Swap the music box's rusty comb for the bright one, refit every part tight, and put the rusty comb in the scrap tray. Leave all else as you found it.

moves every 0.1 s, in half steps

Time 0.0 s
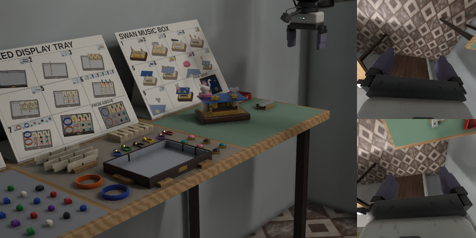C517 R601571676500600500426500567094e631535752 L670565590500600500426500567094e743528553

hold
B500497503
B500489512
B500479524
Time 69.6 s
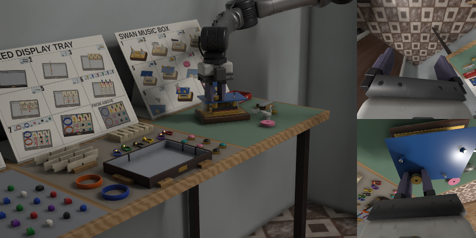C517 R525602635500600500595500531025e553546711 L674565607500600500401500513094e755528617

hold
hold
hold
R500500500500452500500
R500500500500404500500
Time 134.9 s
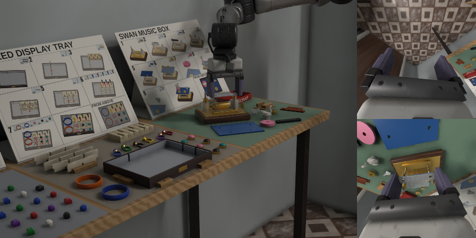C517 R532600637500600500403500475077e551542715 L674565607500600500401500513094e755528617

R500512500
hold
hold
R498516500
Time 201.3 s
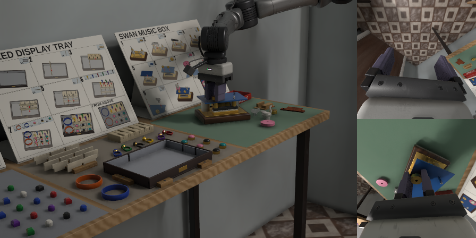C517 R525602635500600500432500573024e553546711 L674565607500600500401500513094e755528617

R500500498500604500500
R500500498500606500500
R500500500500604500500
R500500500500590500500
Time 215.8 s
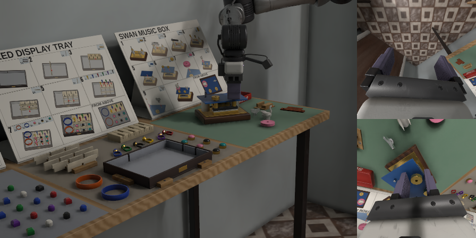C517 R539601639500600500499500400035e551542718 L674565607500600500401500513094e755528617

R500500500500384500500
R500500500500386500500
R500498500500394500465
R500498500500434500500
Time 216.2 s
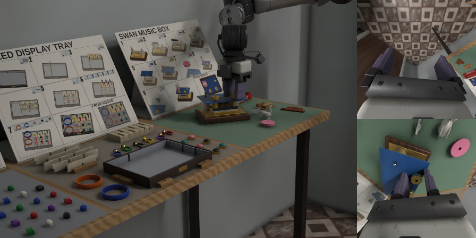C517 R539601639500600500568500427035e551542718 L674565607500600500401500513094e755528617

R500500500500478500500
hold
hold
hold
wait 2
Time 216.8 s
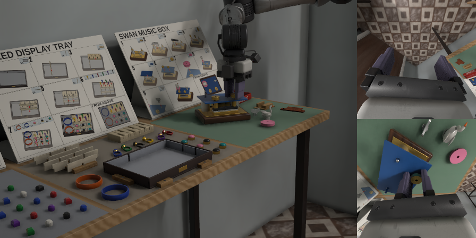C517 R539601639500600500581501441024e551542718 L674565607500600500401500513094e755528617

R500500500500548500500
R500500500500596500500e498492502
R500500500500612500500
R500500500500614500500
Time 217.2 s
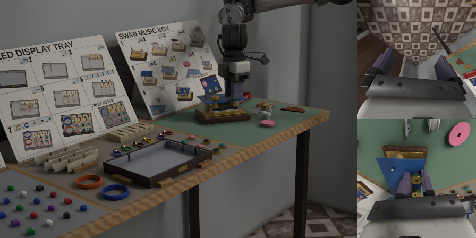C517 R539601639500600501536501407024e551541718 L674565607500600500401500513094e755529617

R500500500498614500500
R500500500498616500500
R500500500500614500500
R500500500500614500500
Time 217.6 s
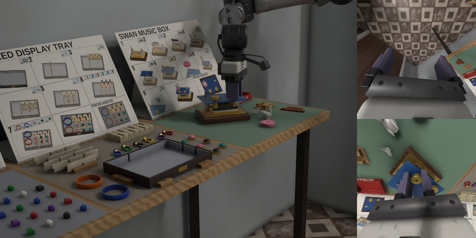C517 R539601639500600500461500408024e551541718 L674565607500600500401500513094e755528617

R500500498500614500500
R500500498500614500500
R500500498500616500500
R500500498500616500500
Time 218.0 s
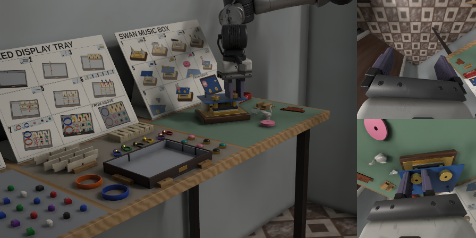C517 R539601639500600500402500481024e551542718 L674565607500600500401500513094e755528617

R500500498500614500500
R500500498500614500500
R500500498500614500500
R500500498500614500500
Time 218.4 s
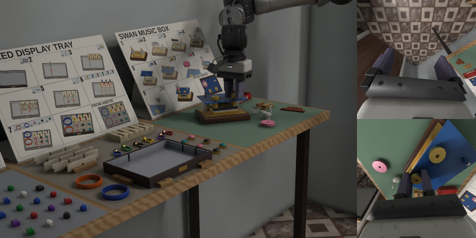C517 R539601639500600500422500563024e551543718 L674565607500600500401500513094e755529617

R500500498500614500500e500494500
R500500498500614500500
R498500498500616500500
R498500500500616500500
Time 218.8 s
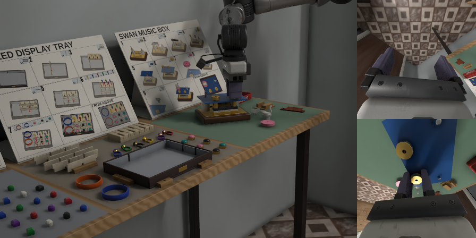C517 R539601639500600500498500600024e551542718 L674565607500600500401500513094e755528617

R498500500500614500500
R500500498500614500500
R500500498500614500500
R500500500500606500511
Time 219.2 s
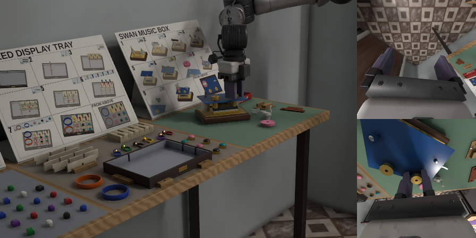C517 R539601639500600500575500566024e551543719 L674565607500600500401500513094e755528617

R498500500500566500500
hold
R500500500500504500500
hold
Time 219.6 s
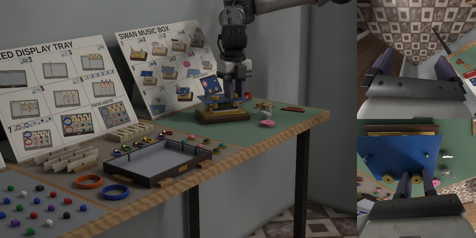C517 R539601639500600500591500541033e551543719 L674565607500600500401500513094e755528617

hold
R500502500500490500500
R500500500500450500500
R500500500500408500500
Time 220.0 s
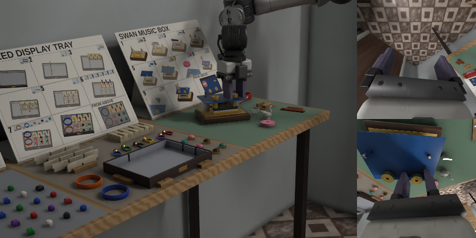C517 R539602639500600500584500555035e551543719 L674565607500600500401500513094e755528617

R500500500500390500500
R500500500500386500500
R500500500500386500500
R500500500500386500500
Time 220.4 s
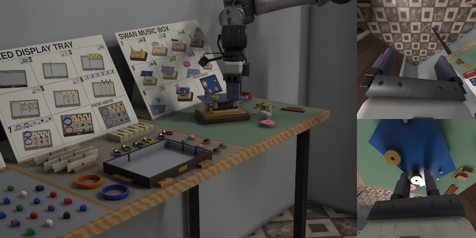C517 R539601639500600500524500597035e551543719 L674565607500600500401500513094e755528617

R500500500500386500500e498490498
R500500500500386500500
R498498500500386500500
R500500500500384500500
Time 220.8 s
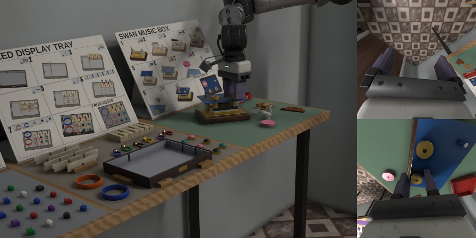C517 R539601639500600500441500581035e551542718 L674565607500600500401500513094e755528617

R500500500500384500500
R500500500500386500500
R500500500500386500500
R500500500500386500500
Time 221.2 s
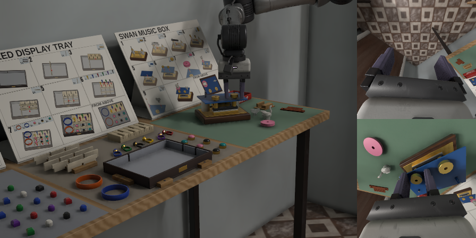C517 R539601639500600500400500507035e551542718 L674565607500600500401500513094e755528617

R500500500500386500500
R500500500500386500500
R500500500500386500500
R500500500500384500500
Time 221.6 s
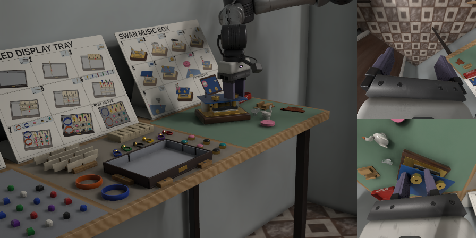C517 R539601639500600500438501421035e551542718 L674565607500600500401500513094e755528617

R500500500498384500500
R500500500498386500500
R500500500500386500500
R500500500500386500500
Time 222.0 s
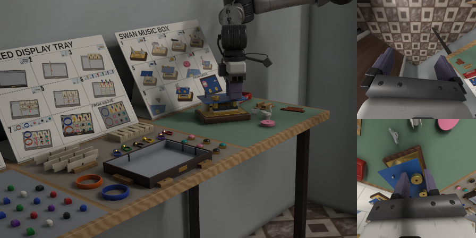C517 R539601639500600500521500402035e551542718 L674565607500600500401500513094e755528617

R500500500500386500500e499494496
R500500500500394500465
R498500500500434500500
R500500500500476500500
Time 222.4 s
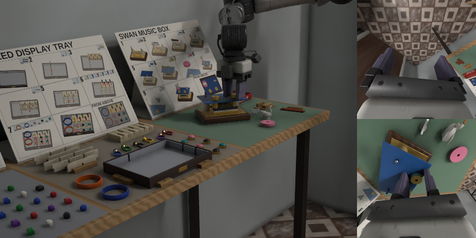C517 R539601639500600500578500438035e551541718 L674565607500600500401500513094e755528617

hold
R500500500
hold
hold
hold
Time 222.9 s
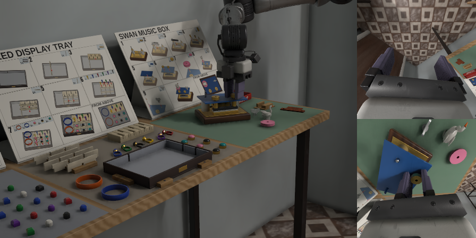C517 R539602639500600500581500442024e551541718 L674565607500600500401500513094e755528617

R500500500500548500500
R500500500500598500500
R500500500500614500500
R500500500500614500500
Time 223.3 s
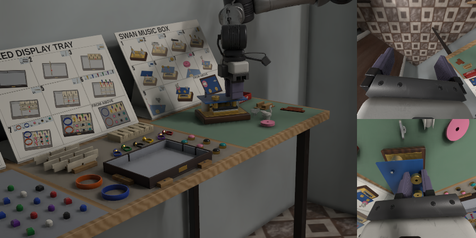C517 R539602639500600500525500403024e551542718 L674565607500600500401500513094e755528617

R500500500500614500500
R500500500500614500500
R500500500500614500500
R500500498500614500500
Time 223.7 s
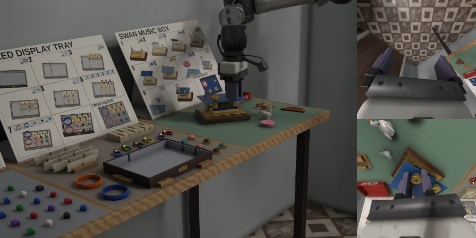C517 R539602639500600500442500418024e551542719 L674565607500600500401500513094e755528617

R500500498500614500500e500496498
R500500498500614500500
R500500498500616500500
R500500498500616500500
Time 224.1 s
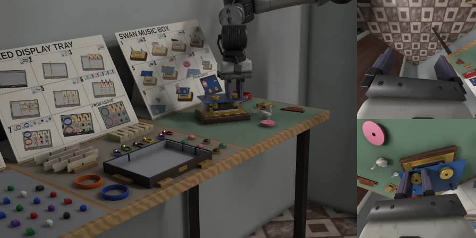C517 R539602639500600500400500492024e551542719 L674565607500600500401500513094e755528617

R500500498500614500500
R500500498500614500500
R500500498500614500500
R500500498500616500500
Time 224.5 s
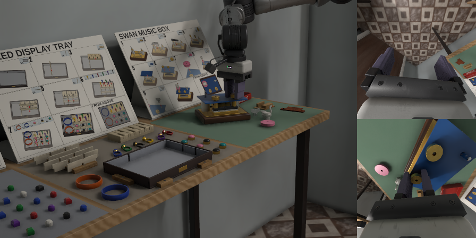C517 R539602639500600500430500571024e551542719 L674565607500600500401500513094e755528617

R498500498500614500500
R498500498500614500500
R498500498500614500500e499498496
R498500498500616500500
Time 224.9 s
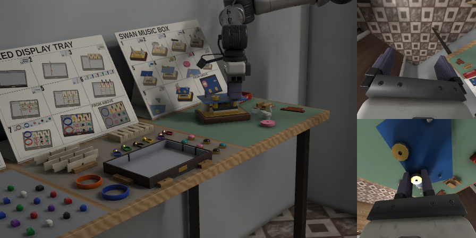C517 R539602639500600500509500600024e551543718 L674565607500600500401500513094e755528617

R498500498500616500500
R498500498500614500500
R498500500500614500500
R498500500500608500511
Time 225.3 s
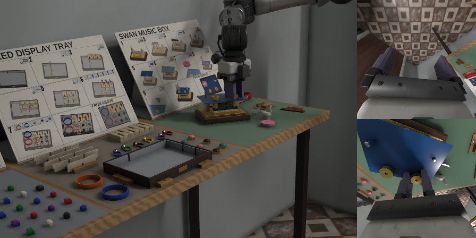C517 R539602639500600500582500558024e551543718 L674565607500600500401500513094e755528617

R498500500500568500500
hold
hold
hold
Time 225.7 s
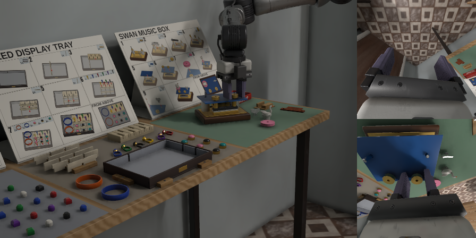C517 R539602639500600500591500540035e551544719 L674565607500600500401500513094e755528617

hold
R502500500500492500500
R502500500500452500500
R500500500500408500500
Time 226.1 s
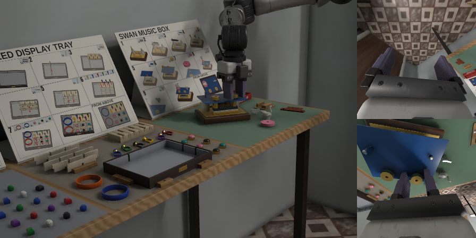C517 R539602639500600500578500562035e551544719 L674565607500600500401500513094e755528617

R500500500500390500500
R500500500500386500500
R500500500500386500500
R500500500500386500500
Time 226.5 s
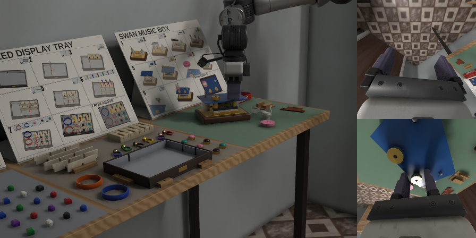C517 R539602639500600500504500600035e551543719 L674565607500600500401500513094e755528617

R500500500500386500500e499494496
R500500500500384500500
R498500500500384500500
R500500500500386500500
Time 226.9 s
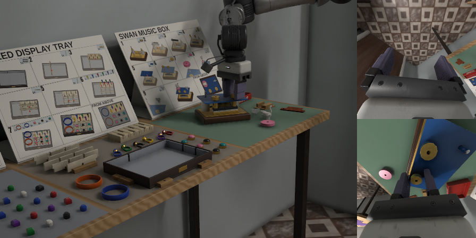C517 R539602639500600500425500566035e551542718 L674565607500600500401500513094e755528617

R500500500500386500500
R500500500500386500500
R500500500500386500500
R500500500500386500500
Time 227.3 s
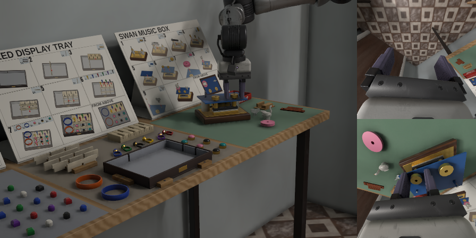C517 R539602639500600500401500486035e551542719 L674565607500600500401500513094e755528617

R500500500500386500500
R500500500500386500500
R502500500500386500500
R502500500500386500500
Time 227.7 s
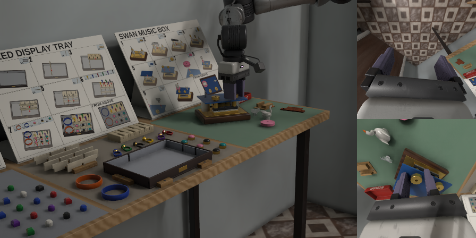C517 R539602639500600500447500415035e551542718 L674565607500600500401500513094e755528617

R500500500500386500500e498490500
R500500500500386500500
R498498498500384500500
R498500500500384500500
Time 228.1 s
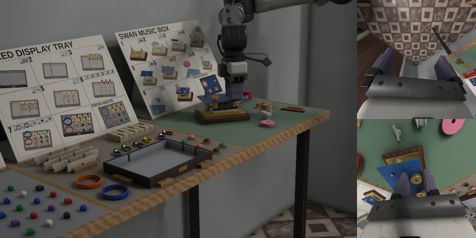C517 R539602638500600500532500405035e551541718 L674565607500600500401500513094e755528617

R500500500498386500500
R500500500500394500465
R500500500500434500500
R500500500
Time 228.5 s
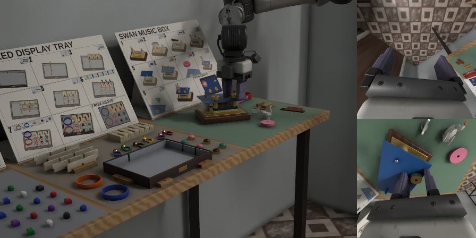C517 R539602638500600500581500441035e551541718 L674565607500600500401500513094e755528617

hold
R500500500500500500500
R500500500
hold
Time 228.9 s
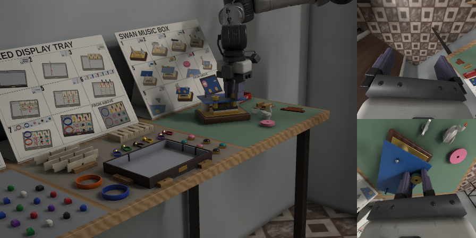C517 R539602639500600500581500441024e551541718 L674565607500600500401500513094e755528617

hold
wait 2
R500500500500548500504
R500500500500598500500
R500500500500614500500
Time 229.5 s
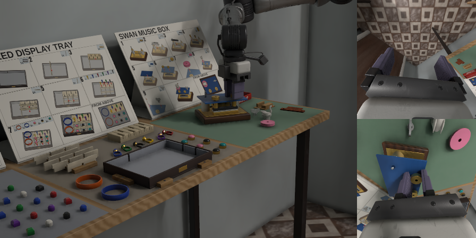C517 R539602639500600500545500411024e551541718 L674565607500600500401500513094e755528617

R500500500500614500500
R500500500500614500500
R500500500500614500500
R500500500500614500500
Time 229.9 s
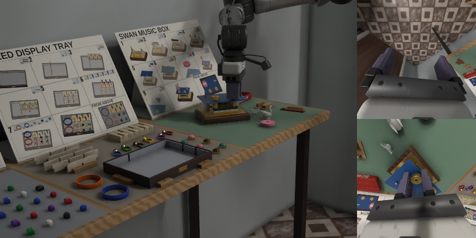C517 R539602639500600500461500408024e551542719 L674565607500600500401500513094e755528617

R500500500500614500500
R500500498500614500500e500496498
R500500498500614500500
R500500498500614500500
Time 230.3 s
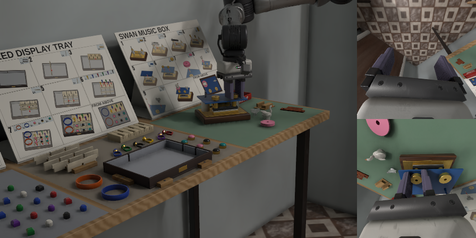C517 R539602639500600500405500470024e551542718 L674565607500600500401500513094e755528617

R500500498500614500500
R500500498500616500500
R500500498500616500500
R500500498500614500500
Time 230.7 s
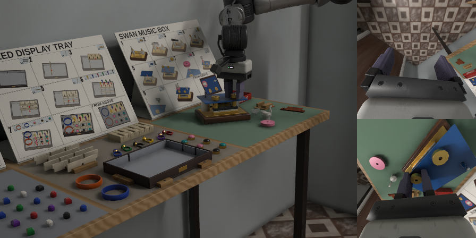C517 R539602639500600500416500554024e551542718 L674565607500600500401500513094e755528617

R500500498498614500500
R498500498498616500500
R498500498500614500500
R498500498500614500500
